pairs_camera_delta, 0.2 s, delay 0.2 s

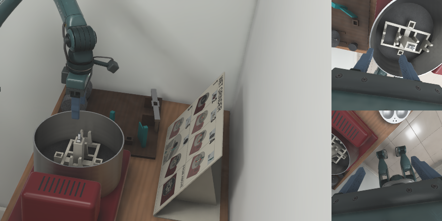R -408 32 1139, -13 81 57, -58 41 -70, 110. L -236 -10 1469, -12 81 58, -9 57 -82, 62. Base. Camera 1907, 12 -80 -58

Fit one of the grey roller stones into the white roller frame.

R: position x=+0 y=+0 z=+0 rotation rx=-0.1 ry=+0.0 rz=+0.0 | L: position x=-19 y=-44 z=+90 rotation rx=+0.8 ry=-0.4 rz=-0.1 | base forward=+0 left=+0 turn_left=+0.0
